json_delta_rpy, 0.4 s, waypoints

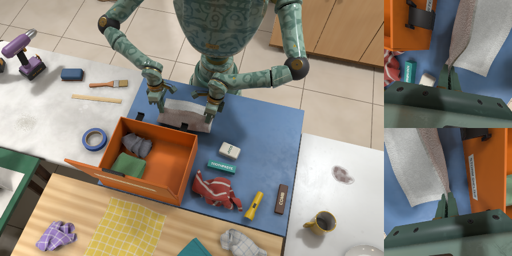R 451 -154 95, 25 18 -95, 97 0 26, 3. L 454 55 98, 26 -14 -96, -97 0 -26, 3. Base. Camera 1169 197 1368, -46 -14 -88, -25 97 -2

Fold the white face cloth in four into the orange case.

{"right": {"position": {"x": -19.8, "y": 0.3, "z": -15.5}, "rotation": {"roll": -0.1, "pitch": -7.8, "yaw": 0.0}, "grip": 0.00}, "left": {"position": {"x": -19.8, "y": 0.0, "z": -15.7}, "rotation": {"roll": 0.0, "pitch": -7.9, "yaw": -0.1}, "grip": 0.00}}
